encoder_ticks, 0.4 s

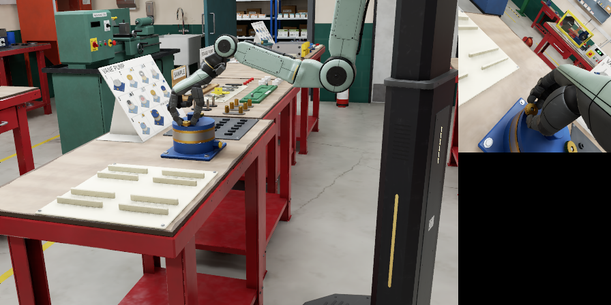R joints -21 0 109 8 -71 -12, 529 220 118, 4 2 -100, 84 55 4, 20, tips 15 36 148, 31 76 149, 8 76 149, -13 49 78. Torso joints 813. Base. Camera -507 1352 490, 58 -76 -30, -80 -60 -2
1812,2048,3291,2142,1244,1907,20,15,36,148,31,76,149,8,76,149,-13,49,78,813,0,0,2048

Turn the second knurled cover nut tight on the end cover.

1726,2037,3297,1929,1247,2224,2,25,74,132,27,57,143,7,56,141,-13,49,72,813,0,0,2048
